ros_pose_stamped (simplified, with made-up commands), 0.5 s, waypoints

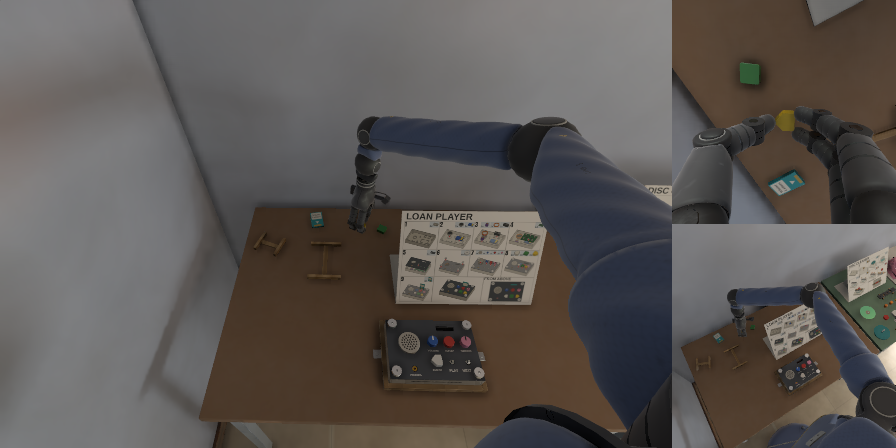R 879 -292 70, 0 0 -100, -74 67 0, 23, tips 0 -23 176, 15 22 178, -15 22 178. Base. Camera 137 -25 923, 66 -15 -74, -23 -97 0
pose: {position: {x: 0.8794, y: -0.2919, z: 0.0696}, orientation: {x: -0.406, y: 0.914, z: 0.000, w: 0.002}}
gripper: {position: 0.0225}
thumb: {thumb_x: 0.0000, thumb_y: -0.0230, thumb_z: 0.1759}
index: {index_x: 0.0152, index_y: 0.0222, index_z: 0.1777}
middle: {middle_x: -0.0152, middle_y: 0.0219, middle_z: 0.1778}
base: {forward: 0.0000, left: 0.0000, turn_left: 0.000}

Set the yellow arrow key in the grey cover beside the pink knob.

pose: {position: {x: 0.7729, y: -0.2637, z: 0.1446}, orientation: {x: -0.294, y: 0.956, z: 0.002, w: 0.000}}
gripper: {position: 0.0076}
thumb: {thumb_x: 0.0000, thumb_y: -0.0099, thumb_z: 0.1709}
index: {index_x: 0.0152, index_y: 0.0112, index_z: 0.1738}
middle: {middle_x: -0.0152, middle_y: 0.0119, middle_z: 0.1748}
